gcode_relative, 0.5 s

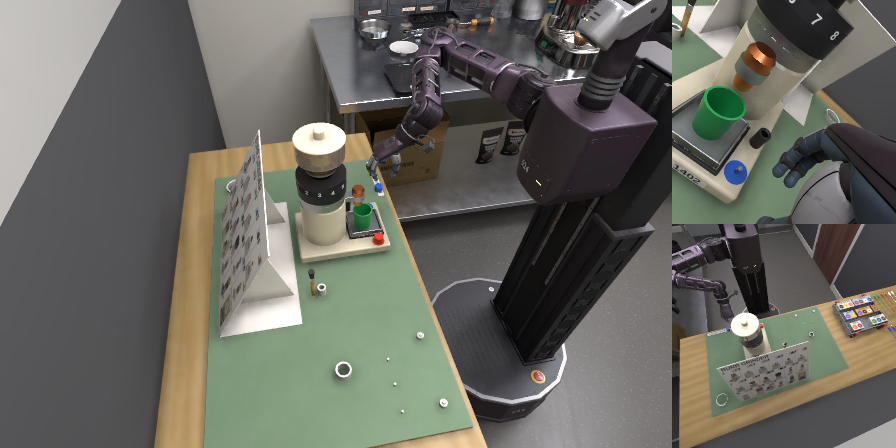R 419 -195 932, 1 0 -100, 100 -8 1, 33, tips 12 17 104, 20 63 105, 5 63 105, -8 34 55, -18 33 50. Base. Camera 691 644 1665, -11 -68 -73, -98 18 -2

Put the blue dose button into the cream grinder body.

G91 G1 X-3.5 Y-61.9 Z-39.9 A0.0 B0.2 C-9.0 S33.3
